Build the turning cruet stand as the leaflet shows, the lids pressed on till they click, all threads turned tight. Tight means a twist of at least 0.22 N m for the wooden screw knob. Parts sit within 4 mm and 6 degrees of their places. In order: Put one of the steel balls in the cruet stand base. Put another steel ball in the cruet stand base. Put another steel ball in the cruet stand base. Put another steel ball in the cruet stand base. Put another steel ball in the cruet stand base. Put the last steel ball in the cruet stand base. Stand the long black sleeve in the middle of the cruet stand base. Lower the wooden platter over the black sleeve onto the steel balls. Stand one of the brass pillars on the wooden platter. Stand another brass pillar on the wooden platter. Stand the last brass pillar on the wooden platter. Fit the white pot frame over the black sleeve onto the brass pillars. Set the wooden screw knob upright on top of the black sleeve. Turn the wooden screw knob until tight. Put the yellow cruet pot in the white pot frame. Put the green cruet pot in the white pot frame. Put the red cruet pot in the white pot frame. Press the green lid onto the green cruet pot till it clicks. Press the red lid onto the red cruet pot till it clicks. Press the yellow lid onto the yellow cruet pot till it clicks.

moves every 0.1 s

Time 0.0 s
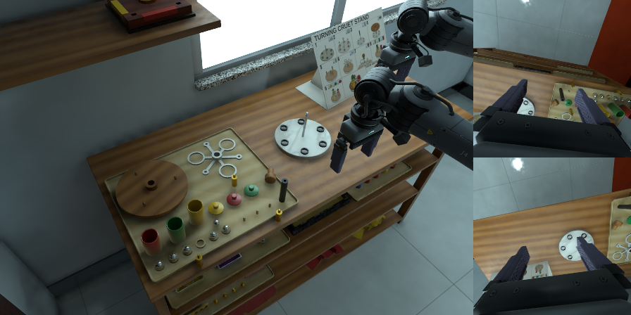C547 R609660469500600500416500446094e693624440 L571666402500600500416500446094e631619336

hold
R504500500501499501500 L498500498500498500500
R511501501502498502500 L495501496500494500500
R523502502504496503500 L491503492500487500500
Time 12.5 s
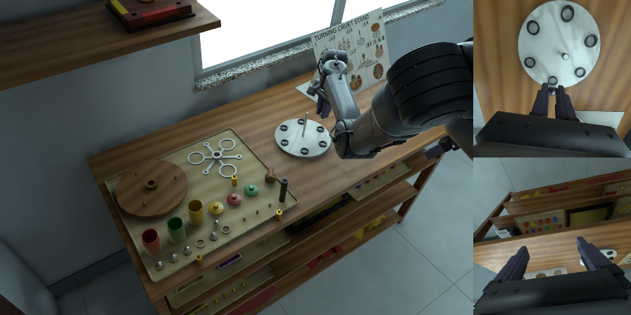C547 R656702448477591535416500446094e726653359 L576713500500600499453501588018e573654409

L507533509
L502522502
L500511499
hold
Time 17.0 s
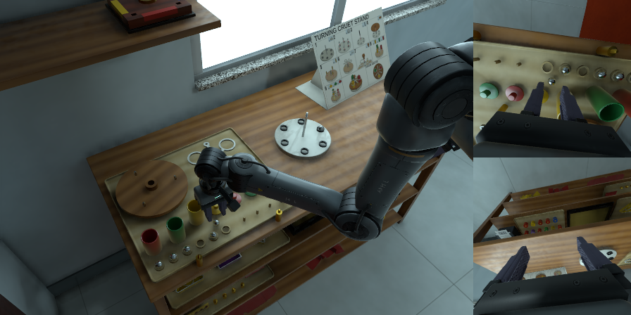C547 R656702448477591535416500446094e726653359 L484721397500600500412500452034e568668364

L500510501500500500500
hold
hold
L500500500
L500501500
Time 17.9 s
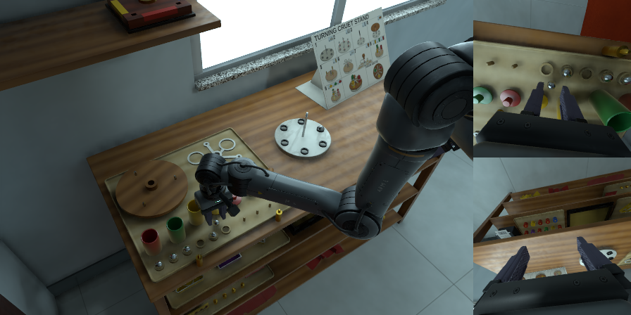C547 R656702448477591535416500446094e726653359 L484727398500600500412500452034e568668365

L501516500
L500511500500500501466
hold
hold
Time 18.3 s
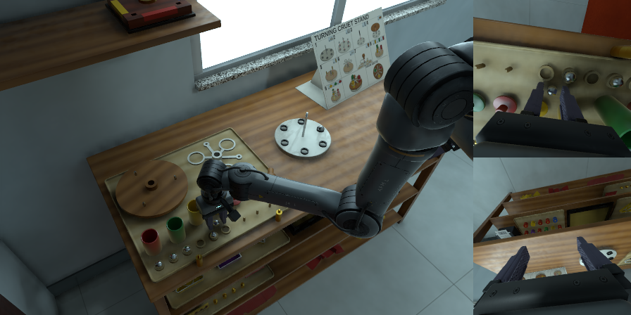C547 R656702448477591535416500446094e726653359 L484732398500600500412500452031e568668366

L500500500
hold
hold
L500499500
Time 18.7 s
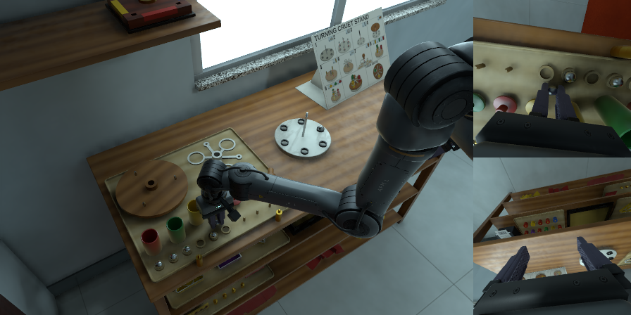C547 R656702448477591535416500446094e726653359 L484732398500600500412500452018e568668366

L500493500
L500483500
L499469500
L500460501
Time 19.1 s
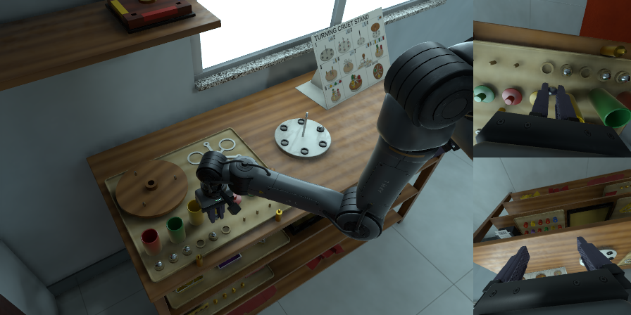C547 R656702448477591535416500446094e726653359 L484722398499600500412499452018e568668364

L503461505500501499500
L508469511500504499500
L517481525500508500500
L526491539500513500500
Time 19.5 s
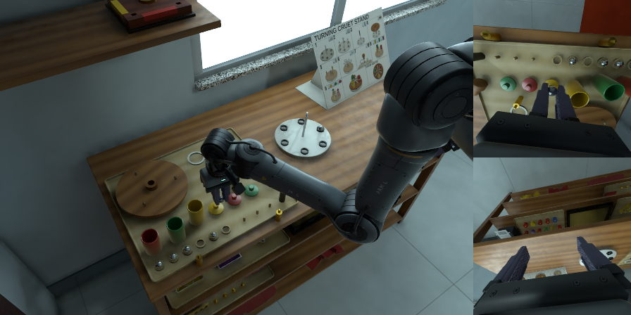C547 R656702448477591535416500446094e726653359 L490710406499600500408500460018e568668362

L533494549500516500500
L536493553500517500500
L536494554500518499500
L536496555500518499500
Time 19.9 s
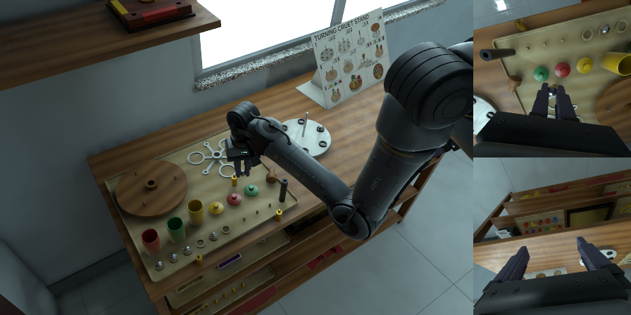C547 R656702448477591535416500446094e726653359 L505707429500600499401500486018e568667364

L537497555501518500500
L537497555501517500500
L537497554501517499500
L537497555500518499500
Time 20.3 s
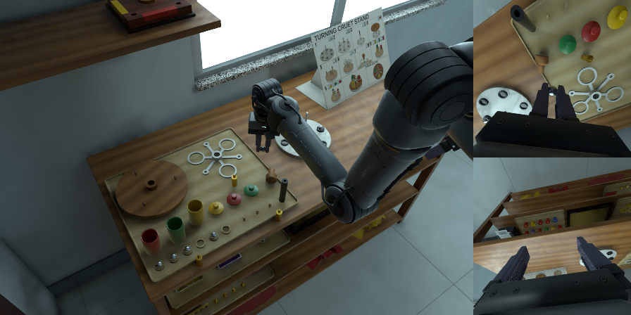C547 R656702448477591535416500446094e726653359 L522706454500600500401500513018e565667374

L537497555500518500500
L536497554501518500500
L537497554501518499500
L538497554501518499500
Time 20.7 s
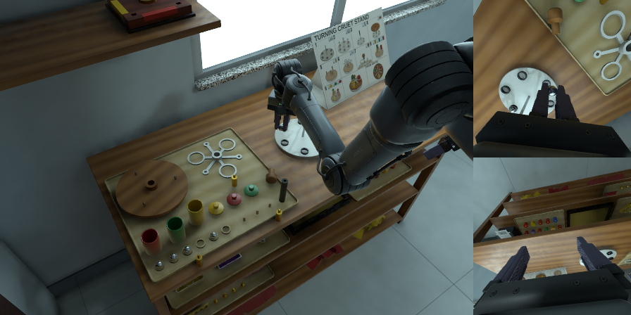C547 R656702448477591535416500446094e726653359 L538705478500600500409500540018e564663390

L537497555501517500500
L536499554500517500500
L534505550500517500500
L531514545501515499500
